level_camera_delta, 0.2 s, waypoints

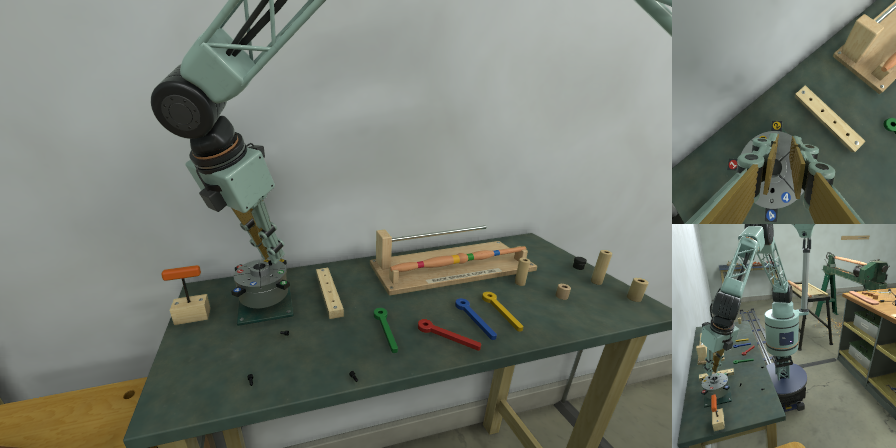R -157 328 623, 16 93 34, 79 9 -61, 19. Base. Camera 1325, -2 40 92, 100 4 0

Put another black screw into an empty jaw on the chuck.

R519503456498522525500 B500500500
